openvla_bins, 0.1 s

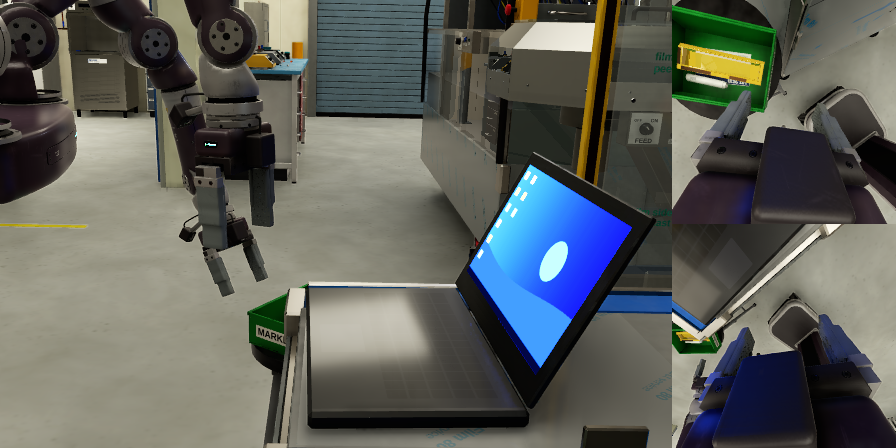R -117 3 830, 2 96 26, -43 25 -87, 94. L -182 114 1350, 37 93 0, -57 23 -79, 89. Camera 1206, 2 -96 -28

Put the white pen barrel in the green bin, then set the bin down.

128 128 128 128 128 128 254 123 123 125 128 128 127 255
